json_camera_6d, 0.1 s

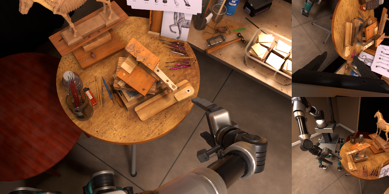R 174 67 880, -21 -22 95, -28 -92 -27, 111. Camera 946, -1 -41 -91
{"arm": {"position": [0.174, 0.067, 0.880], "rotation": [-0.936, 0.327, -0.134, -0.283, -0.920, -0.272], "gripper": 0.111}}

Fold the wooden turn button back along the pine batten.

{"arm": {"position": [0.180, 0.078, 0.858], "rotation": [-0.935, 0.328, -0.137, -0.283, -0.920, -0.271], "gripper": 0.128}}
